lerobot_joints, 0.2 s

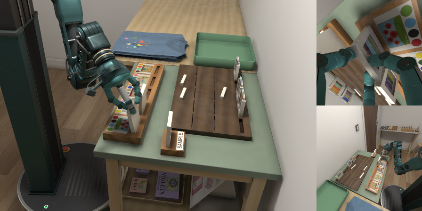R joints 63 16 136 10 -98 -158, 323 -329 109, 41 -4 -91, -29 94 -18, 27, tips 0 -29 153, 6 4 147, -26 15 153. Torso joints 577. Base. Camera 376 -1119 649, 4 83 -56, 100 -2 3
{"j1.pos": 63.4, "j2.pos": 15.9, "j3.pos": 135.8, "j4.pos": 9.7, "j5.pos": -97.9, "j6.pos": -158.1, "grip.pos": 19, "thumb_x.pos": 0.0, "thumb_y.pos": -29.1, "thumb_z.pos": 152.8, "index_x.pos": 6.3, "index_y.pos": 3.7, "index_z.pos": 147.4, "middle_x.pos": -25.7, "middle_y.pos": 14.9, "middle_z.pos": 152.7, "t1.pos": 576.9, "forward.pos": 0.0, "left.pos": 0.0, "turn_left.pos": 0.0}

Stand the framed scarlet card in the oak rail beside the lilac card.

{"j1.pos": 59.4, "j2.pos": 17.7, "j3.pos": 134.4, "j4.pos": 4.3, "j5.pos": -99.7, "j6.pos": -159.4, "grip.pos": 9, "thumb_x.pos": 0.0, "thumb_y.pos": -22.1, "thumb_z.pos": 150.5, "index_x.pos": -11.5, "index_y.pos": -7.2, "index_z.pos": 132.7, "middle_x.pos": -16.5, "middle_y.pos": 9.3, "middle_z.pos": 149.3, "t1.pos": 576.9, "forward.pos": 0.0, "left.pos": 0.0, "turn_left.pos": 0.0}
